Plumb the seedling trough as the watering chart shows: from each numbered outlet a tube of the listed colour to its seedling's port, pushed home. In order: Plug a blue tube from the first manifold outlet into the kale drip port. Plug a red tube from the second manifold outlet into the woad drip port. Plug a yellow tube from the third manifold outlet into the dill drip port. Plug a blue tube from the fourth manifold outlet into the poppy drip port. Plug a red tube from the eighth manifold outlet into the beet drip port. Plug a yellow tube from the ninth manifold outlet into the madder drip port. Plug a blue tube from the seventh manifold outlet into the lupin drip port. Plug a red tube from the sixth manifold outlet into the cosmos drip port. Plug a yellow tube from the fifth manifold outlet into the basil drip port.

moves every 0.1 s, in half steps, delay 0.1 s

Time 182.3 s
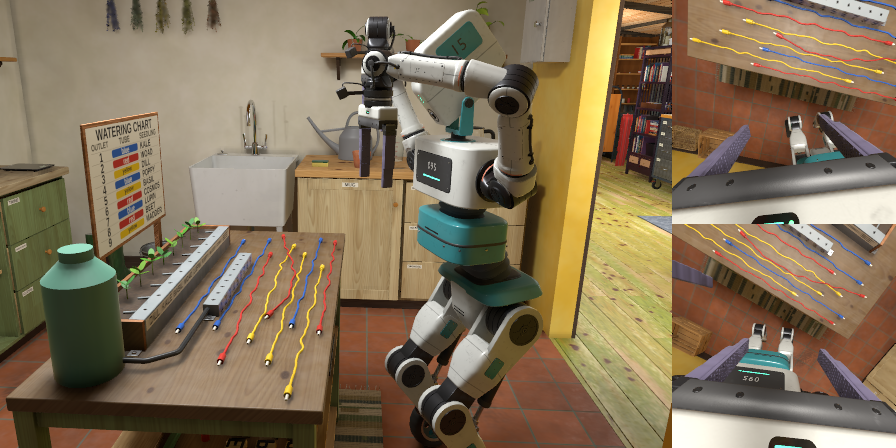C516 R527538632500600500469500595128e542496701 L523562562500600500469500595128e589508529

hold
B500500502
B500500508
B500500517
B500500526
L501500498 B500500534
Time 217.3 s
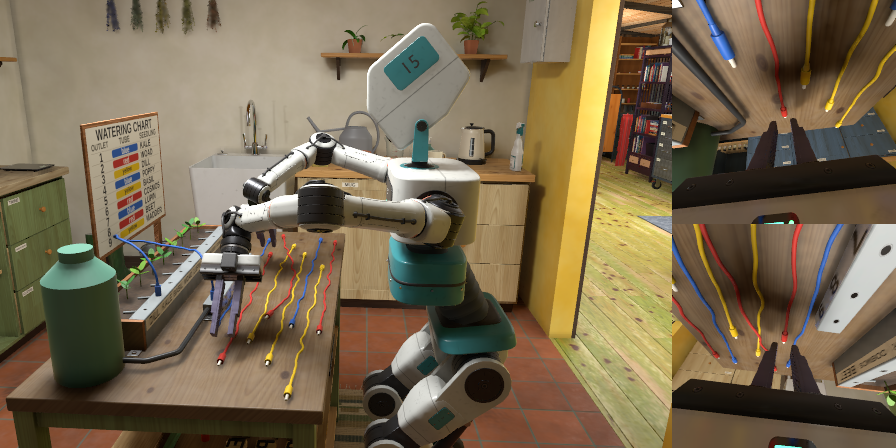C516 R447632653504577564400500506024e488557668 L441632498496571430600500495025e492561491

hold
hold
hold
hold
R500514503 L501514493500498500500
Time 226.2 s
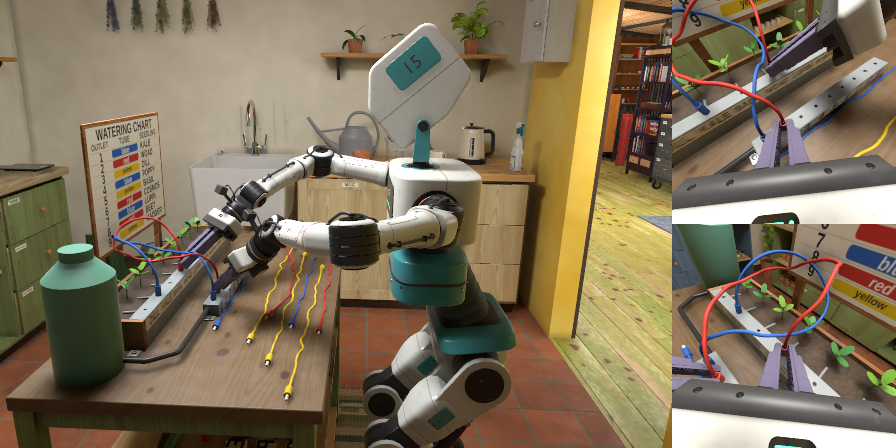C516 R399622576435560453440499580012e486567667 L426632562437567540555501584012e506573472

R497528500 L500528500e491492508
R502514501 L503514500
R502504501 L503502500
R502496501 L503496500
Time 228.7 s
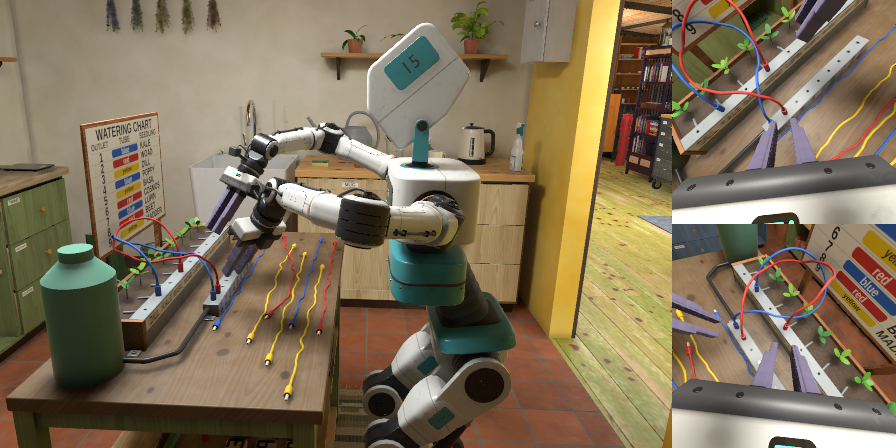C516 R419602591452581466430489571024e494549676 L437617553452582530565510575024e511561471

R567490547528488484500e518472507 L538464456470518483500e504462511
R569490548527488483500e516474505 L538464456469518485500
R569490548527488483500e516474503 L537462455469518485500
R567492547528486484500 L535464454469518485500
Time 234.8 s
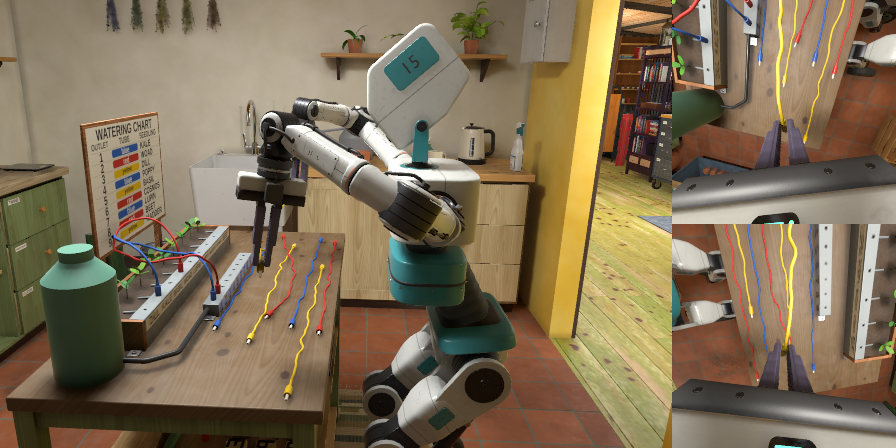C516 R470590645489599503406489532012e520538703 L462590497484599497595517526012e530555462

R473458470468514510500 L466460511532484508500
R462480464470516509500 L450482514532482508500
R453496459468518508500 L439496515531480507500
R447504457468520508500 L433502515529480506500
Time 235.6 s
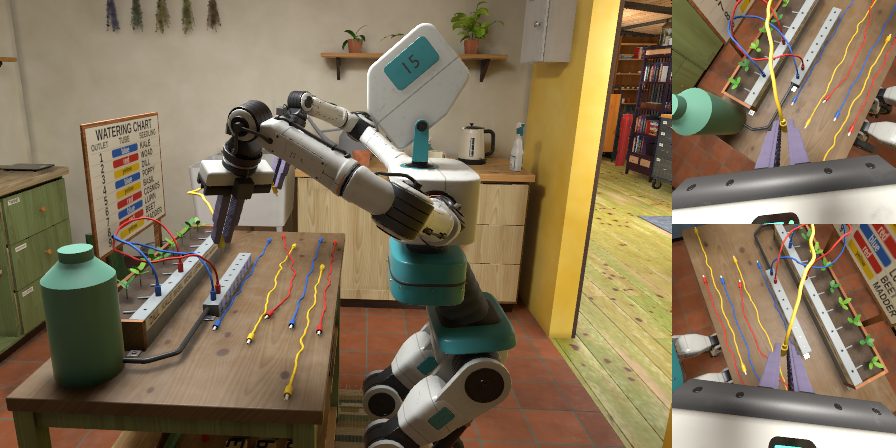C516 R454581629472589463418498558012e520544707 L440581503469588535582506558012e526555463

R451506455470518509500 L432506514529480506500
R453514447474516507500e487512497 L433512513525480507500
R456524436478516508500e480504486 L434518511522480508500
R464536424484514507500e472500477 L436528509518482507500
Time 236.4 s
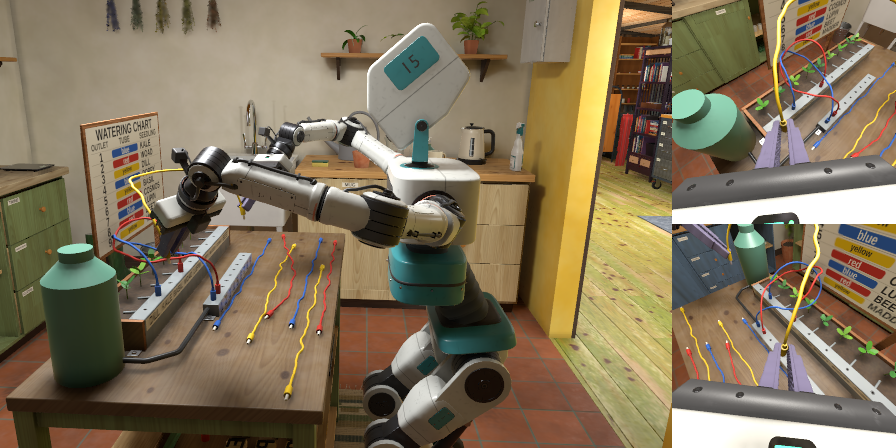C516 R435592601452570446434512574012e509547699 L411590508451571551563489577012e517560467

R473552416491512508500 L441540509509484505500
R477556427495510509500 L451542512505488507500
R482560439498506509500 L465546515501492508500
R487562456505502509500 L481548520496496512500
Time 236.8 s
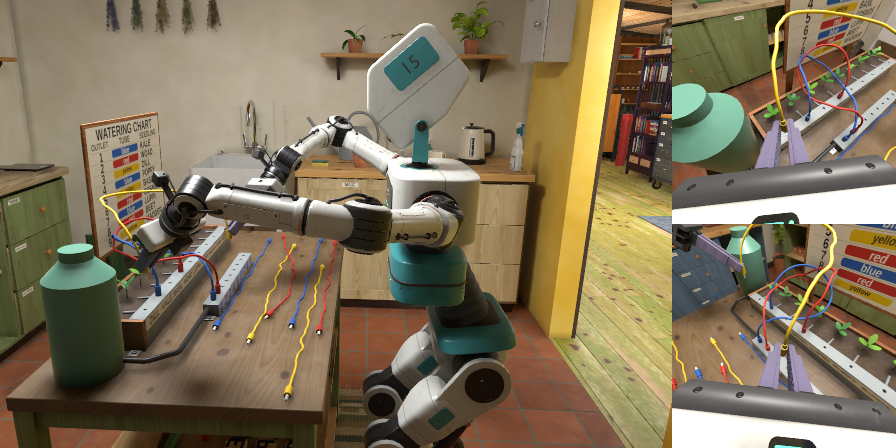C516 R429604583445564447440514579012e500546685 L398599510443566549555486582012e511564469

R491564470510500510500 L492548522491500511500
R495562475511500509500e473528463 L498548522490500510500e504504495
R496558479511500509500e478524464 L498546522490500510500
R497544485508500506500 L499534517494500508500
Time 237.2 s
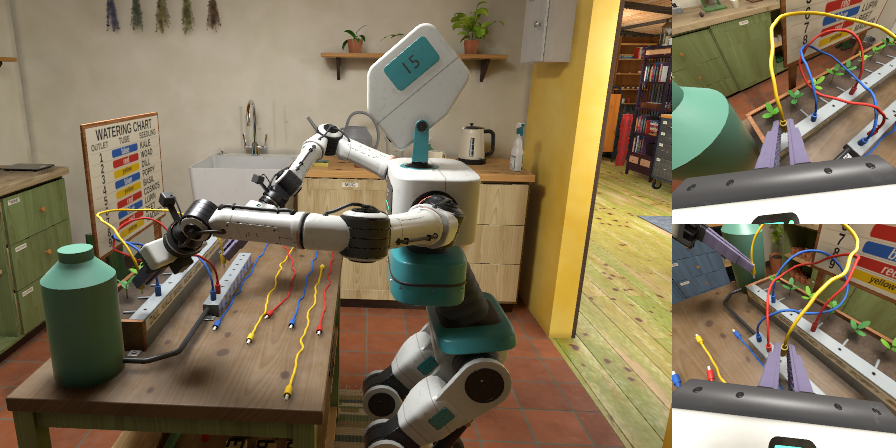C516 R427618575440563450440506580012e493552675 L396610515437563545554495584012e511567469

R498528490505500504500 L500522510496500505500
R498512496503500503500 L501508506
hold
L500500500
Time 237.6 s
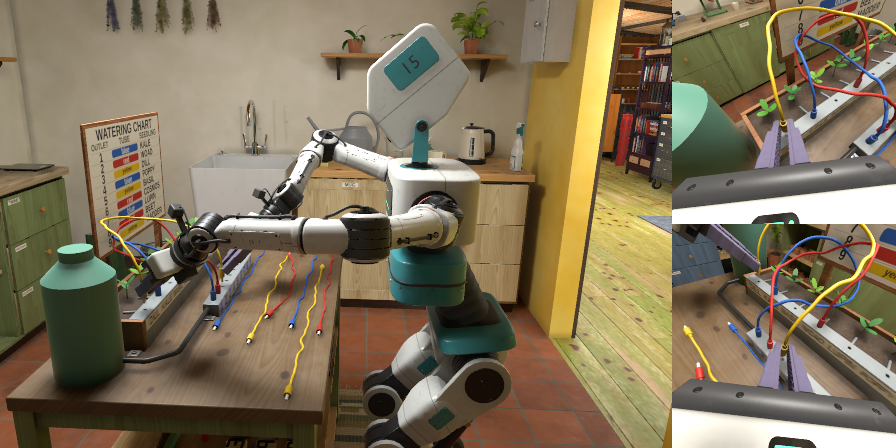C516 R426624573438563453440500580012e490555671 L395616517434562543554500584012e512568468

hold
hold
R500500500
hold
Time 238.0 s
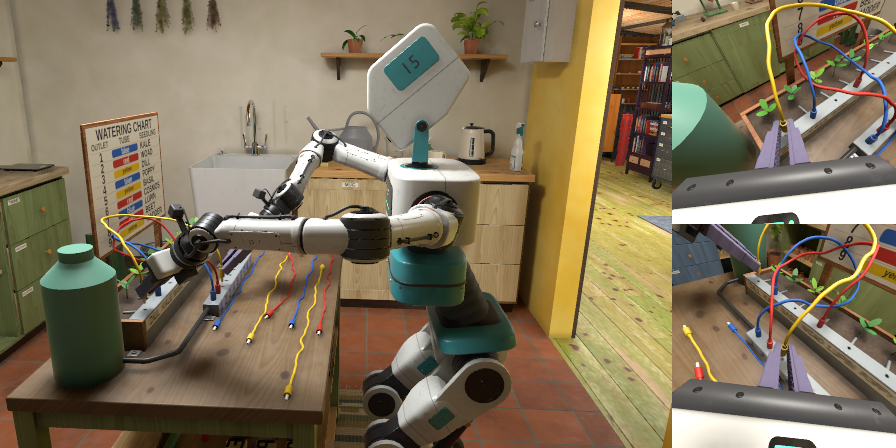C516 R426624573438563453440500580012e490555671 L395616517435562543554500584012e512568468

hold
hold
hold
R499510502 L501508498500502500500
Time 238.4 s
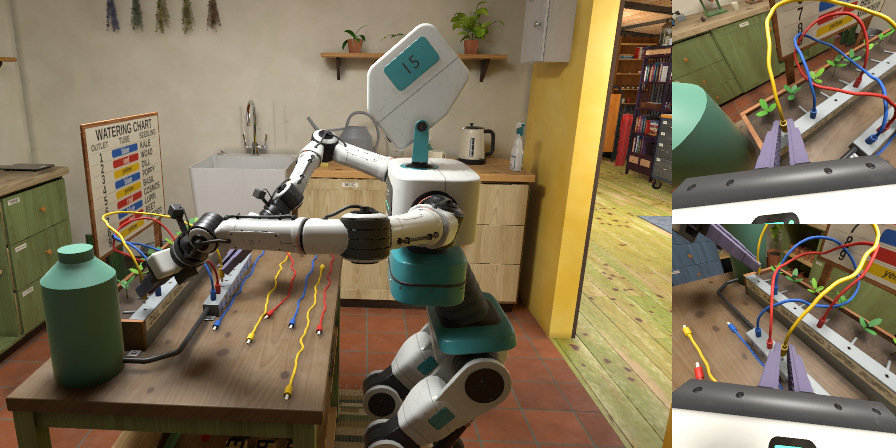C516 R426624573438563453440500580012e490555671 L395616517435562543554500584012e512568468

R500518503499502502500 L503518497
R499518502 L500520497
R500514500 L500514500
R500514500 L500514500
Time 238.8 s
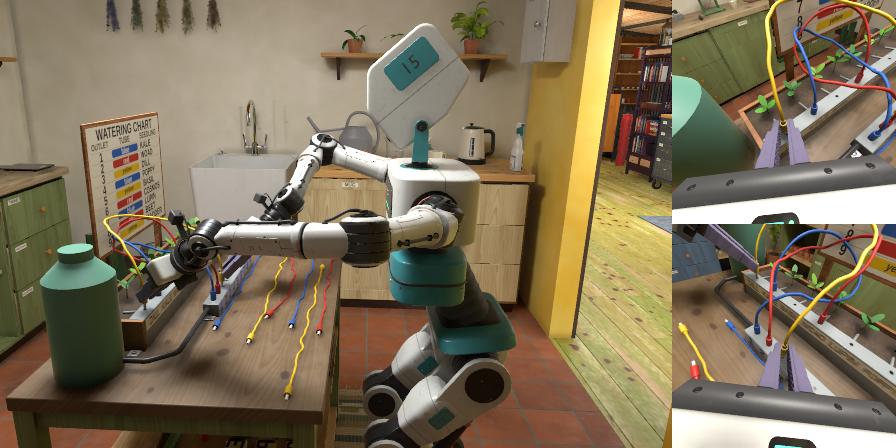C516 R426628573437562453440500580012e489558671 L395619517435562543555500583012e512570468

R500512500 L500514500
R500510500
L500508500
hold
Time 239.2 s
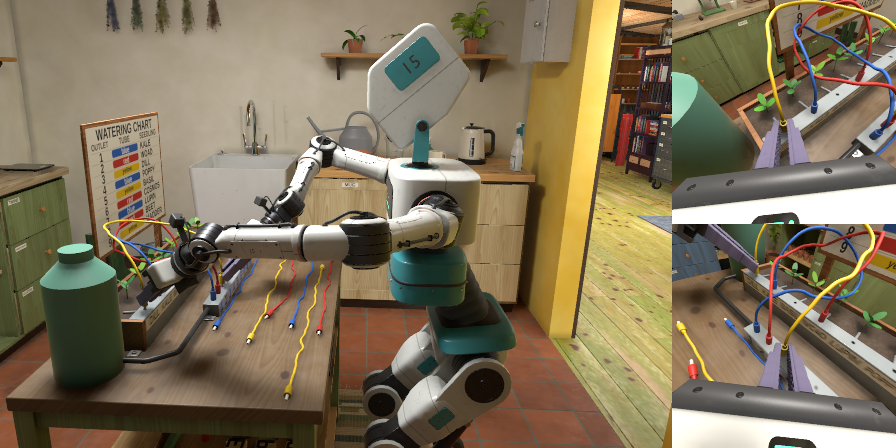C516 R426629573437562453441500580012e489560672 L396620517435562543555500583012e512571468

hold
hold
R502520501 L501522498
R505534504 L504534495
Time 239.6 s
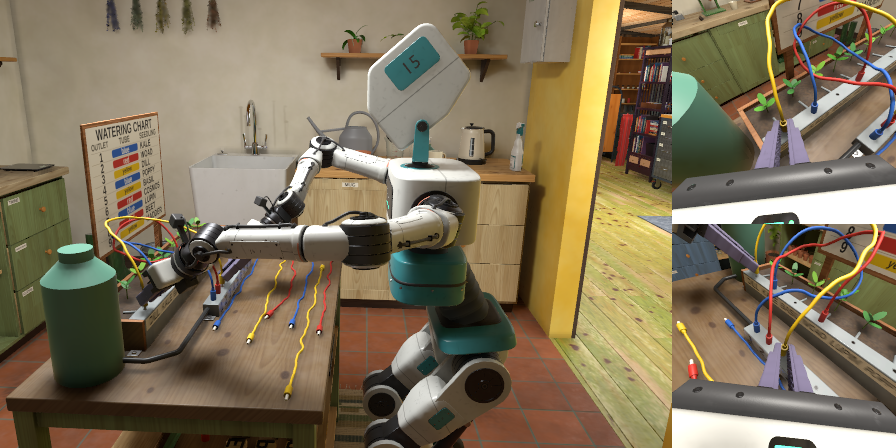C516 R426630573436561453440500580012e488561672 L396621517434562543555500583012e512571468

R505538504 L505540494
R505542504e495514493 L505544494
R502548501 L503548497496500492500
R497548500 L497546500
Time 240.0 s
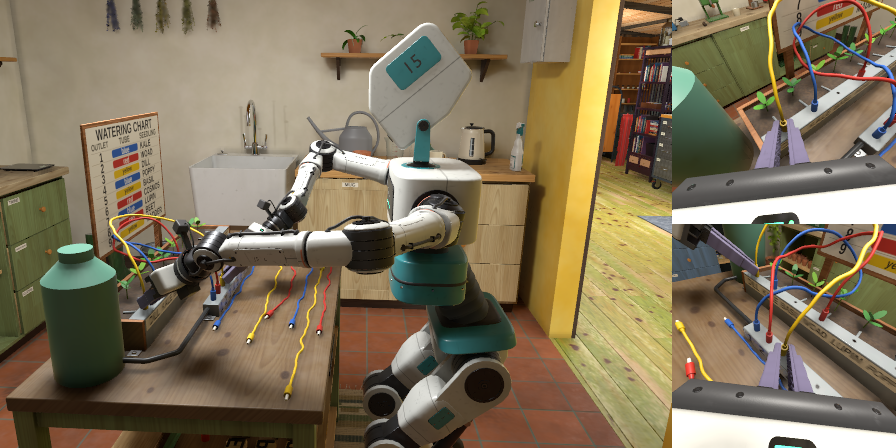C516 R426631573435558452440499580012e488564673 L396623517432559544555501584012e512573467

R502528501 L500528497
R503514503 L503514497
R503504503 L503504497
R503496503 L503496497e496482505
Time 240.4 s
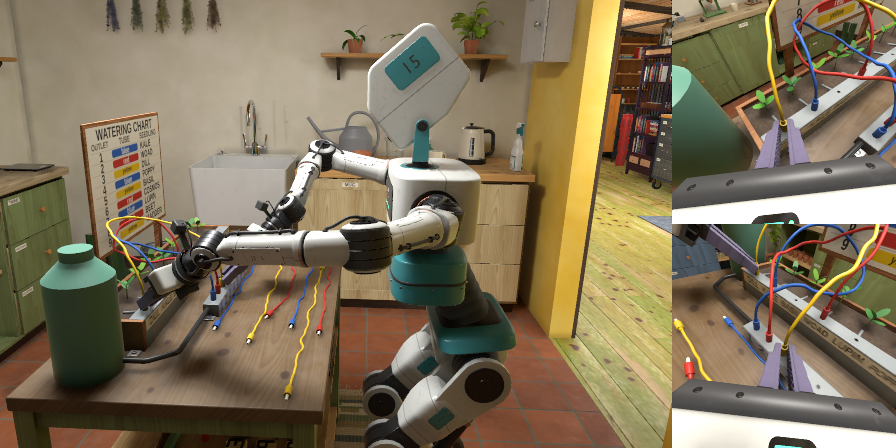C516 R426632573436561453440500580012e488563672 L395623517434561544555500583012e512573468

R503498503 L503498497e497486503
R502500501501500498500 L503500497e500498500
hold
hold
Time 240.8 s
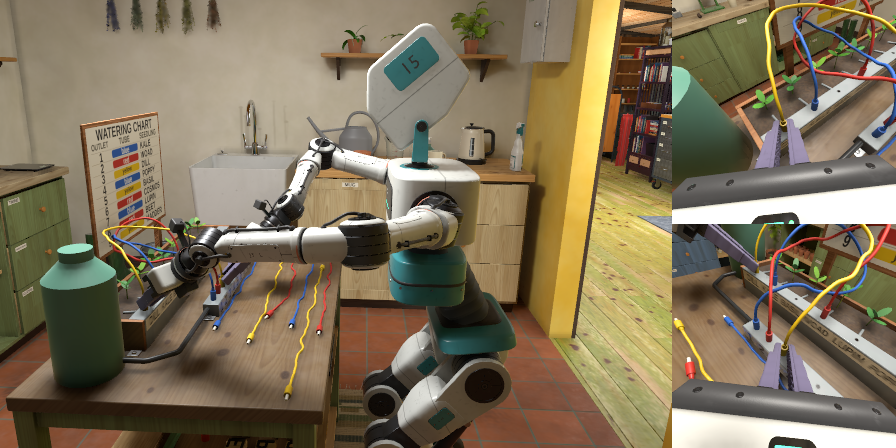C516 R426632573437562453440500580012e488562671 L395623517435562543555500583012e511571468

hold
R503502503500500500512 L503502497498500499512
hold
hold
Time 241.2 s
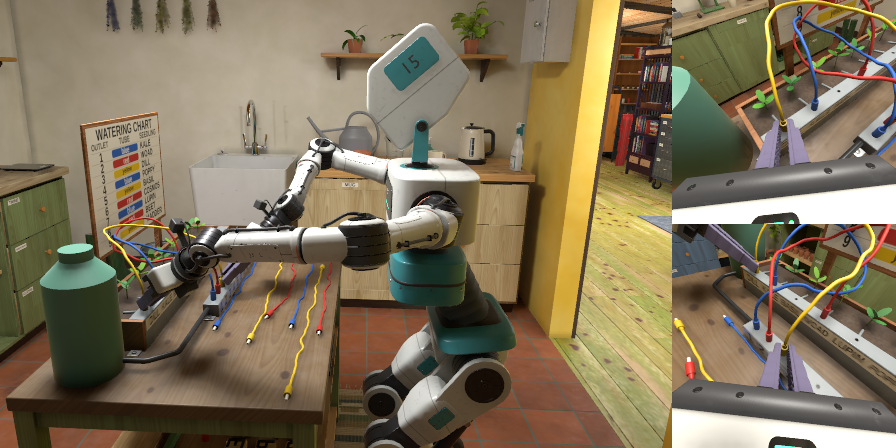C516 R426632573437562453440500580012e488562672 L395623517435562543555500583012e511571468

R502500501501500498500
R503494503 L504494498
R509488508504500498500 L509482495498502499500
R516476513505498497500 L516462490494502498500
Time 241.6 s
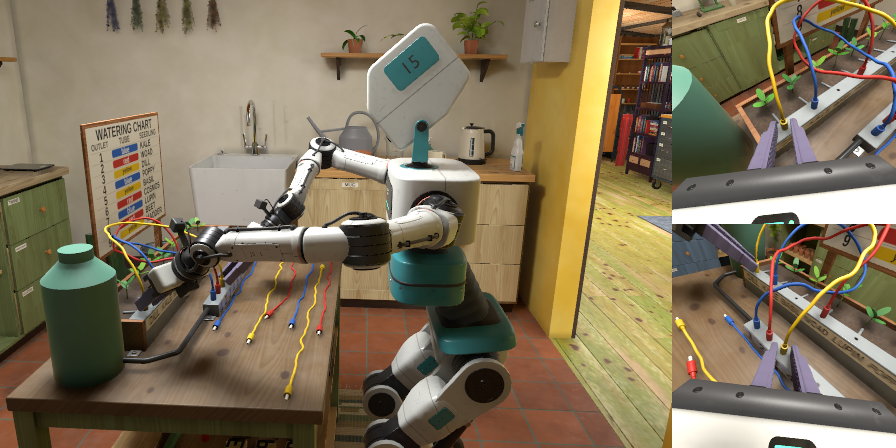C516 R427631574438563453440500580024e489561672 L396622516435563543555500583024e512571468

R521468515508496496500e517448504 L523438485489506494500
R523466516511496493500 L524422483485508493500
R520470514512494492500 L519410487479510491500
R516474515513494493500 L516410490477512487500e482444529
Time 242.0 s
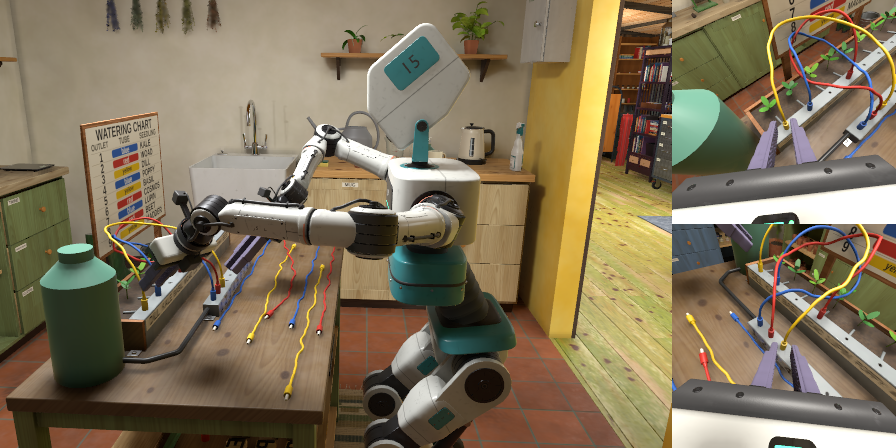C516 R431624577441568456438497578024e492551673 L401608513440569540559505580024e514566467

R514474521513494493500 L518414494477514487500e479442535
R513474529518494491500 L520432498476514488500
R509472543523492488500 L522460505476512488500
R506470556525490485500 L524484509476512488497
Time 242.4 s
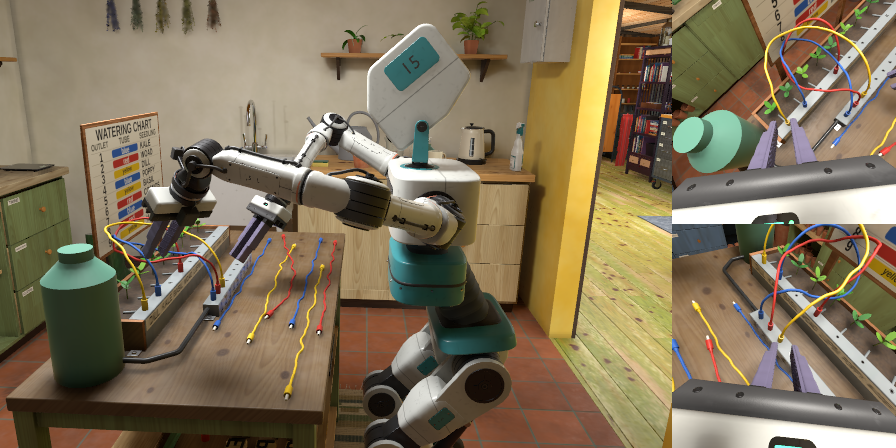C516 R434618582447576462434491575024e496542673 L405591512450581532568513572024e510554473

R505470566528488484500 L527498511476512488497
R507470570531486484500 L527506514476512488500
R508468573531486484500e512488510 L527508514476512488500
R506468575530488483500e510486503 L527508514477512487500
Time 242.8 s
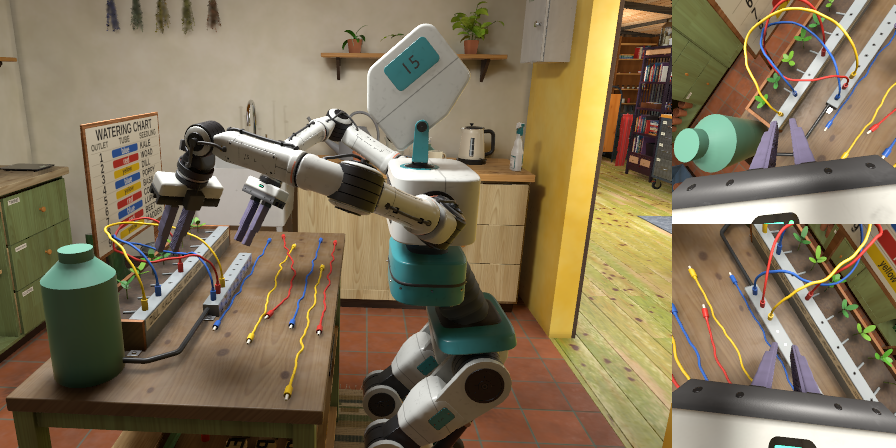C516 R436610599462590477425484564024e501539678 L412591515462590519577519561021e507548480

R506468575530488483500e507488498 L529506516476514488500
R506470575531486484500e505488494 L527508514476514488500
R505474579531486484500e503490493 L527512514477512487500
R506484585531488484500e502494494 L525518517474512487500
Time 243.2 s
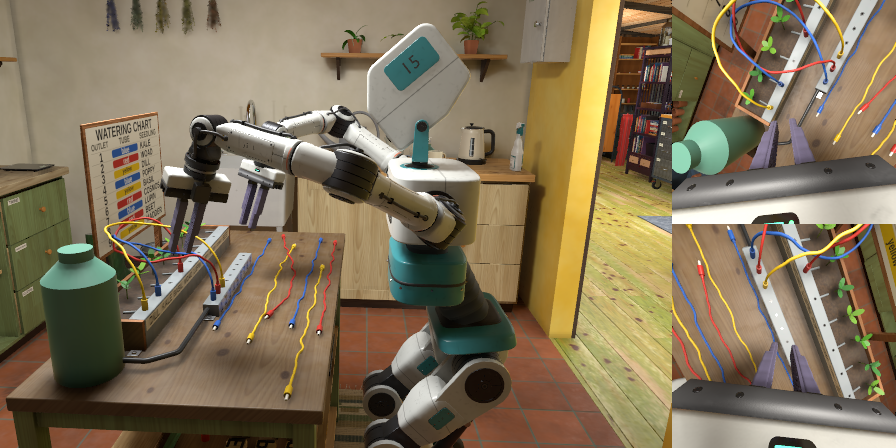C516 R437604613473596492418481554024e502537678 L417592518470595508583522551021e505545484

R505498592531488484500e500500500 L523524519473514486500
R507510599531488484500e501502506 L522528520473516486500
R506516603531488484500e501504508 L521530522471516484500
R506516603531488484500e501504508 L521532522470516486500
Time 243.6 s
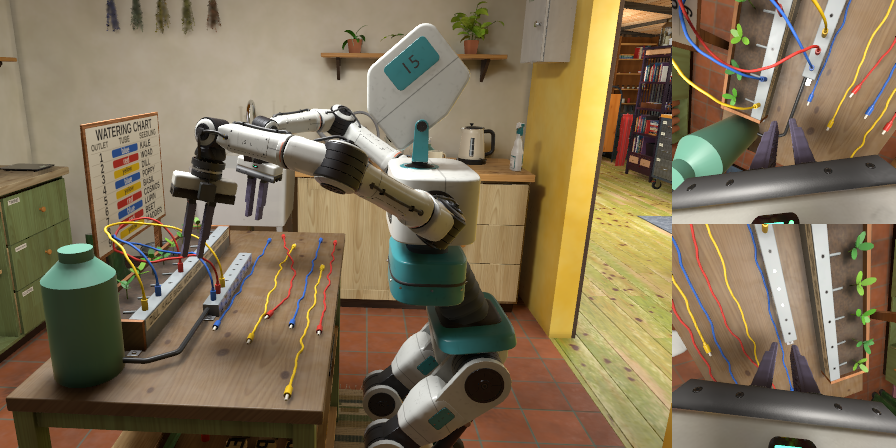C516 R439604634485598512411481541024e502536678 L422598522480598491590522537021e501542491

R506518603531488484500e500506510 L521532522470516486500
R506516603531488484500e500508510 L519532521471516484500
R506516603531488484500e500508510 L518530522471514484500
R506518600530488486500e500508510 L518530522473514486500
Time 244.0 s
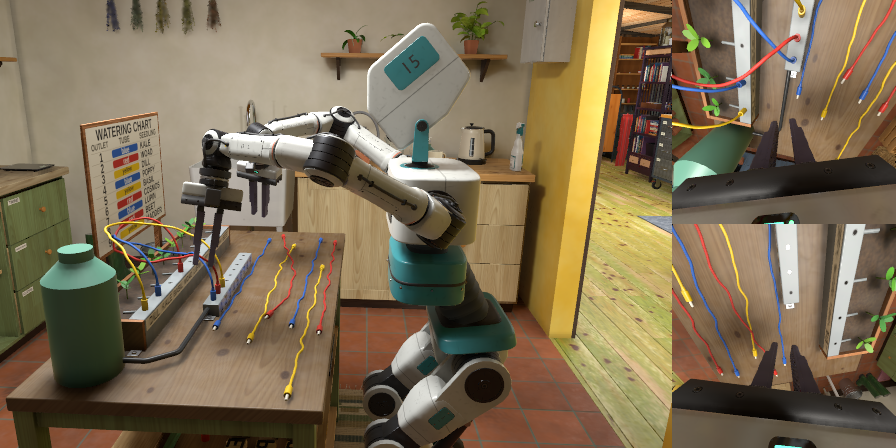C516 R440608657495594533405485528024e502538681 L427605527489595471596518521021e496541501

R506520598530488486500e500510510 L519532521473516486500
R506526588530488486500e495512506 L516538518474514487500
R504538571526490487500e490516502 L511548514476512488500
R504550555522490489500 L507556511478512490500
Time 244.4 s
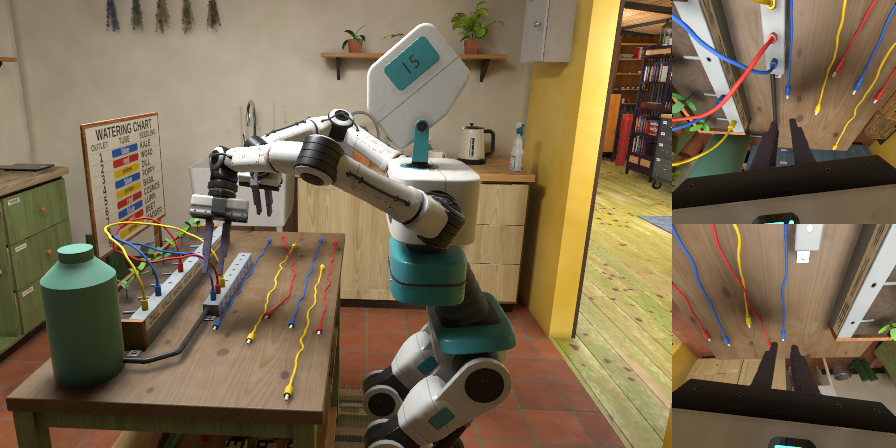C516 R442613677501585553402491517024e502540683 L430612531494588453599511507021e491542512

R503560544522492489500e480538502 L507562511480512489500
R502564538520492491500e476546501 L505562509484510492500
R499562536518492491500e479546501 L504562508484510492500
R502550530515494491500e482544503 L502552507485508493500
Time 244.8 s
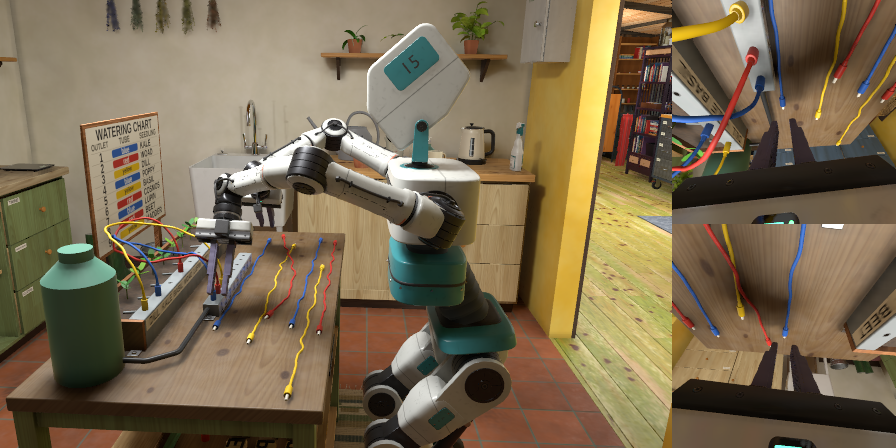C516 R442626687504576565400497509024e498548683 L431626533496581441600504498021e486549521

R501536521511496493500e488536506 L502536507491506495500
R500522513507496498500 L500520503494504498500
L500510500
R500502500
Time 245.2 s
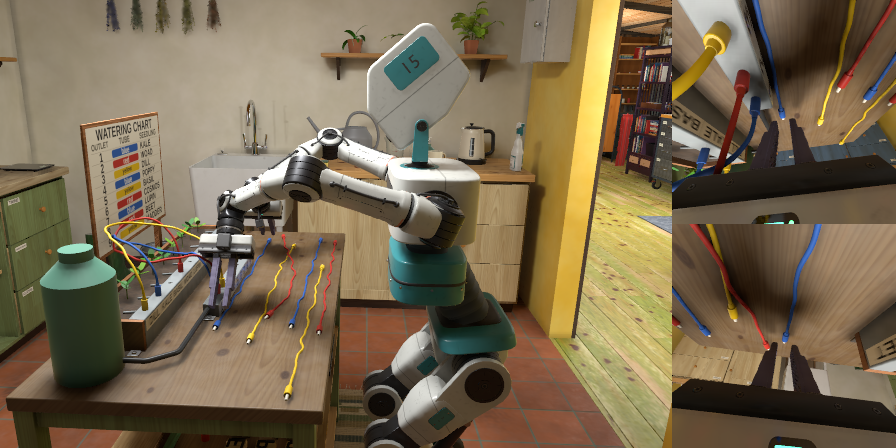C516 R442633691504571571400500506024e495555684 L432633534496576435600500494021e483554527

hold
hold
R501512506 L500512497
R500524510500502500500 L499526494
R498534512 L499536492500502500500
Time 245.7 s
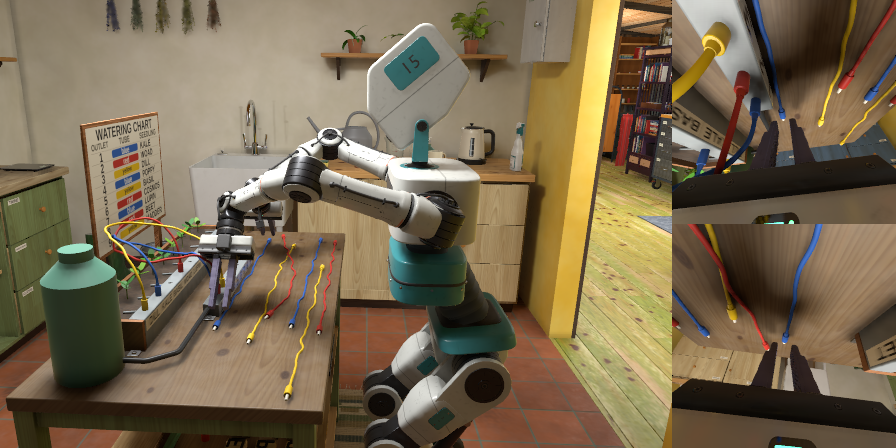C516 R442634691504571571400500506024e495556684 L432634534496576436600500494021e483555527

R498536512500502500500e493528505 L499538489
R501528511e497530510 L499530492e496520486
R499518507500502500500e500522510 L499520494e497520487
R500508503 L500510497501500498500
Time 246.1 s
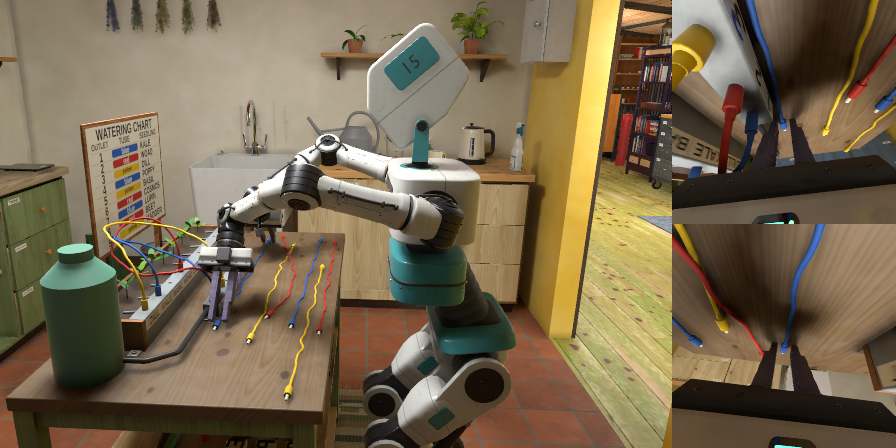C516 R442641694505571571400500507024e494561686 L431641532495577436600500493021e482559525

R499504502
hold
hold
R499504502500500500476 L501502498498500499479
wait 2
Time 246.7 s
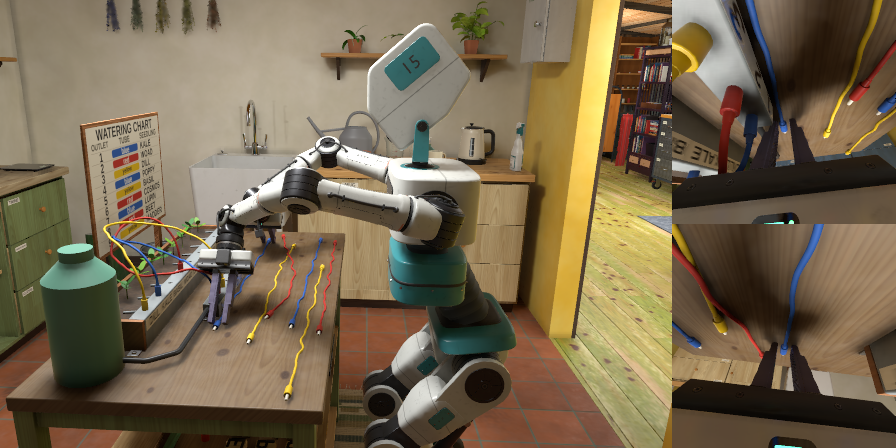C516 R442642694506571571400500508024e494563686 L431642532495577437600500493021e482560524

hold
hold
hold
hold
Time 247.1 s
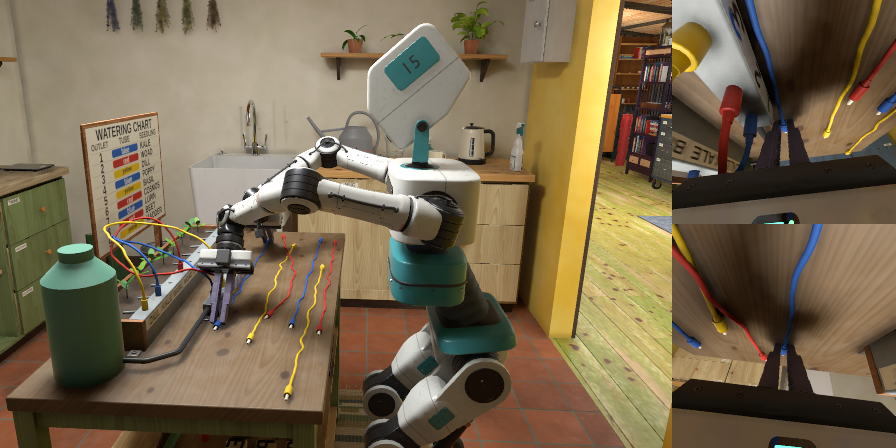C516 R442642694506570571400500508012e494563686 L431642532495577437600500493012e482560524

hold
R500494500 L501492498
R500480500 L501480498
R501460498496500502500 L501460498502500501500
R505444497492502504500 L506442499506498502500
R512434494487506507500 L512434502515494504500
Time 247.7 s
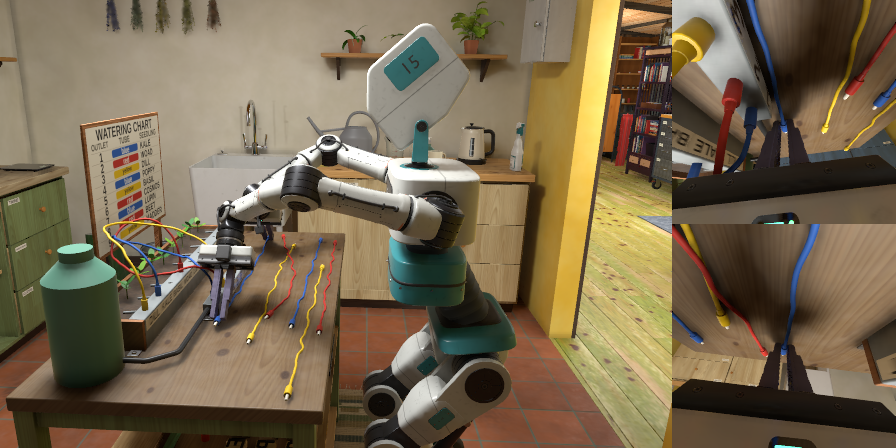C516 R442638694505571570400500508012e495560687 L432638532495577437600500492012e482558523

R517434488480510512500 L517434504521490506500
R520432485475512515500 L523432503526488509500e534452440
R521432484473512517500 L526432503531488510500e539452436
R522432482470512517500 L526432506532488508500
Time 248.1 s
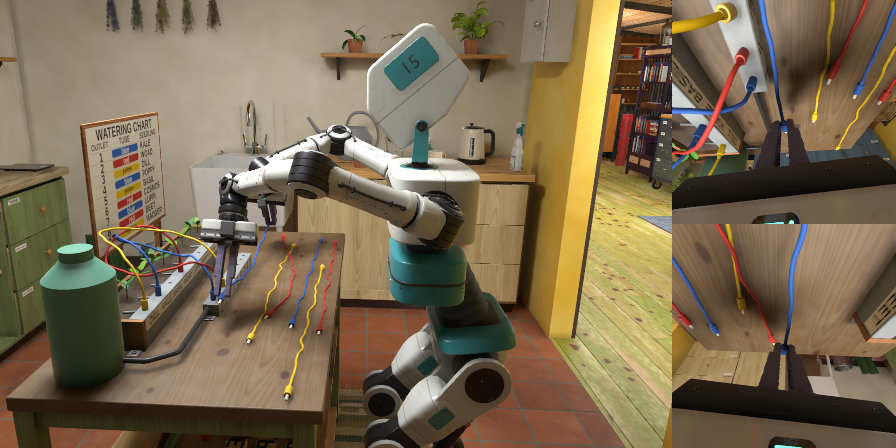C516 R445623692502581559401492515012e503552696 L435623532494586449600506499012e488548512

R522434482470512517500e552476540 L526434506532488508500
R522432482470514517500e551478536 L525432505532488508500
R521430481470514517500e549486535 L525432505532486508500
R521432481470512517500e549492532 L525432507532486508500
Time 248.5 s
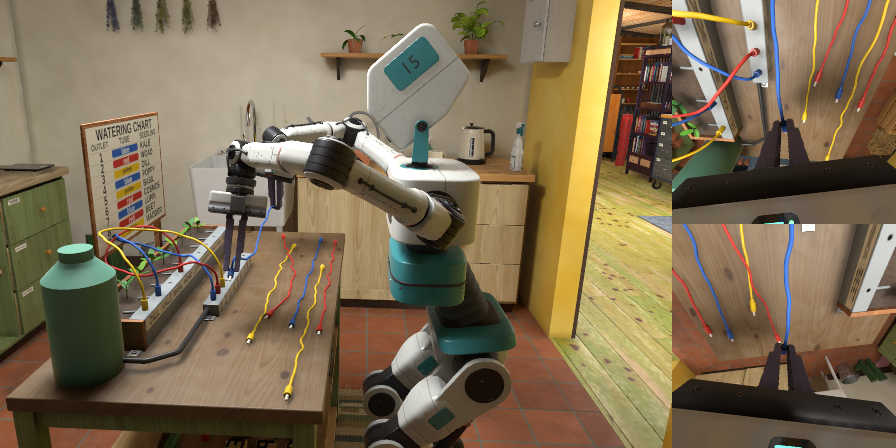C516 R450608688495592539405483527012e515547705 L441608534491595471599513510012e497541498

R520432482470512517500e546496529 L523430506532488511500
R520430482470512517500e543498527 L523428506532488511500
R520430482470514517500e541498523 L523430506532488508500
R514438480472514516500 L518440507532488508500
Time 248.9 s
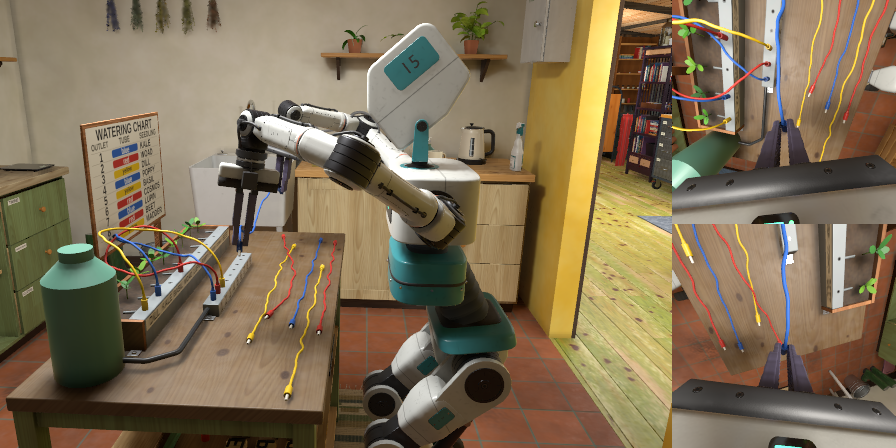C516 R455592684484597519411478539012e526546712 L446592535484599494596517523012e507539486

R503448477470514514500 L511448509532486508500
R486466470471518513500 L500468510531482507500
R470484468471520510500 L489486514529480506500
R459498464471522510500 L482498516530480504500
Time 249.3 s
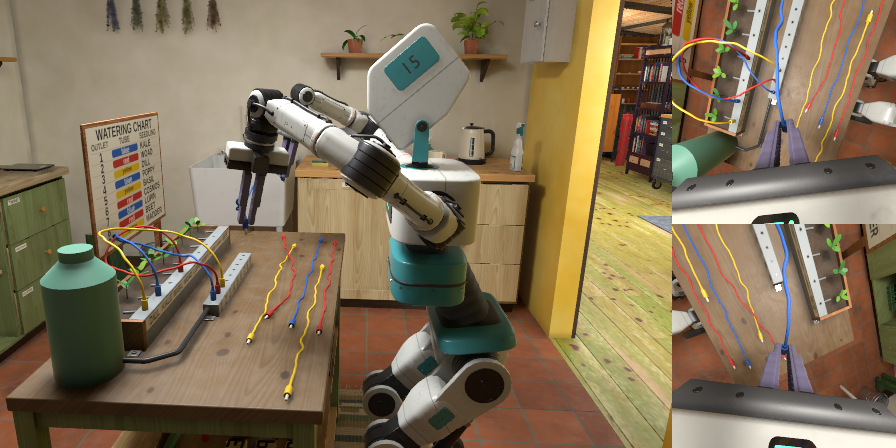C516 R455581678474597500419478555012e531547715 L449581537478596515591515538012e514541478

R457504465471522510500 L479502516530480504500
R457504465471522510500 L476504517529480506500e513520477
R455502463471522510500 L476504517529480506500e515520479
R455502463472522509500 L477502515529480506500e516524477
